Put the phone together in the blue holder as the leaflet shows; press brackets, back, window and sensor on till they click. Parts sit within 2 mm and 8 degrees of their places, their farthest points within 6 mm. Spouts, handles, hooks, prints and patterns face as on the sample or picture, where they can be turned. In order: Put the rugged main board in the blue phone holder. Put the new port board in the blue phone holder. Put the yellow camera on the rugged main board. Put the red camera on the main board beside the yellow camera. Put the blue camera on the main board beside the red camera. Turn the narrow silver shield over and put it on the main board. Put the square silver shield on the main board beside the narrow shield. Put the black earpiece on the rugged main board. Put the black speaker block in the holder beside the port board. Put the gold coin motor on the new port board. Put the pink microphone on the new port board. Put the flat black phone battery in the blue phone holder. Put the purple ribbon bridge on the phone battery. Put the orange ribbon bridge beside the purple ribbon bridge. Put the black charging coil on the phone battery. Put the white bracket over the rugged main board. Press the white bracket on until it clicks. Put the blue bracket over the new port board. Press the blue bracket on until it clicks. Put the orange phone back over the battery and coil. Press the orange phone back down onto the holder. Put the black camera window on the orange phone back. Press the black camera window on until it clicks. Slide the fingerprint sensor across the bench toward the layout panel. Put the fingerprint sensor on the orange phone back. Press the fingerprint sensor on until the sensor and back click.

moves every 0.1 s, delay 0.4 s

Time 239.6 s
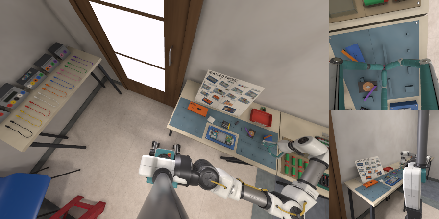C569 R694728257501600500410501457006t500491667i508504667m491505667e637659188

R423499524500512501500e501502503
R424499524500512501500e503501506
R425499524500512501500e506497511
R428500522500511501500e507496515
R438501519500509501500e507496516
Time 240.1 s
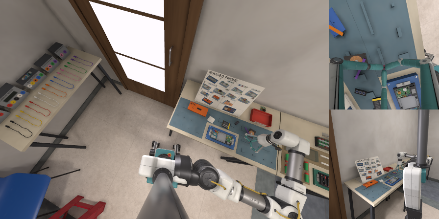C569 R664728267501600500404501472006t500491667i508504667m491505667e634660183

R450503515500508501500e506499514
R468507509e504499509
R482511504
R493509501
hold
